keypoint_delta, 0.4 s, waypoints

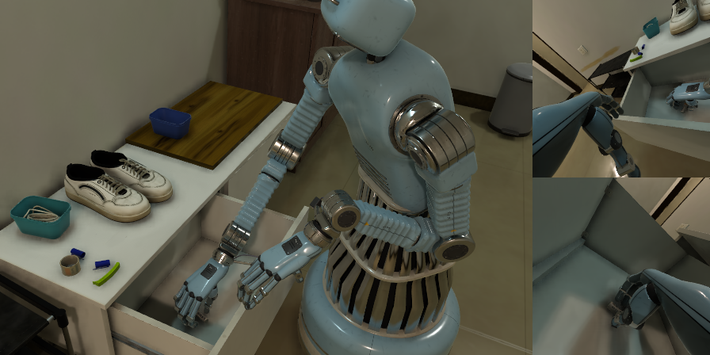R -117 1095 895, 0 100 0, -63 0 -77, 36, tips 16 65 126, 25 118 127, 7 117 128, -11 112 123, -28 116 107. L 65 813 751, 13 99 5, 93 -14 35, 108, tips 16 -23 126, 25 -155 127, 6 -155 127, -11 -156 122, -28 -156 103. Camera 1296, 4 56 83, 100 -6 0

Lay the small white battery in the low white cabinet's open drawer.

R500467502506500508495501495t500491501i499502500m500502500r500508499l501507499 L500500500
